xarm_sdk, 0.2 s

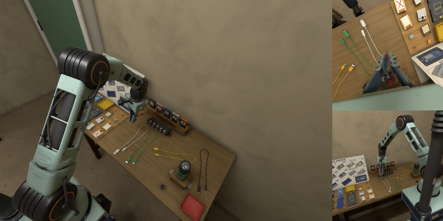R 495 184 126, -12 16 -98, 19 97 14, 8. Base. Camera 111 -299 867, 57 37 -73, 60 -79 7
arm.set_servo_cartesian([495.1, 184.2, 125.5, 171.9, -8.5, 169.9])
arm.set_gripper_position(47)
base.move(0.0, 0.0, 0.0)

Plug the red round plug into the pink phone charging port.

arm.set_servo_cartesian([547.4, 183.2, 149.5, 171.9, 8.6, 171.9])
arm.set_gripper_position(0)
